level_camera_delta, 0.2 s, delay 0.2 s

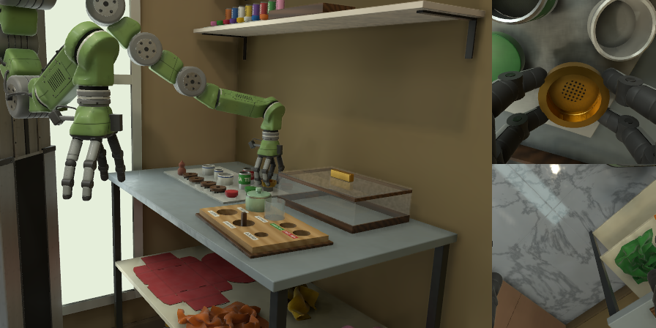R -280 220 881, 0 100 0, 16 0 99, 126, tips 18 -74 147, 18 74 147, -18 74 147, -18 -74 147. L 94 383 1656, 0 100 0, 61 0 79, 42, tips 19 29 146, 18 -29 146, -18 -29 146, -18 28 146. Base. Camera 429, 1 19 98, 100 -3 0

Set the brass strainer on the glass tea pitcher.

R500500500500500500500 L495469489500500500485t499489497i500516496m500517495r500484495 B500500500
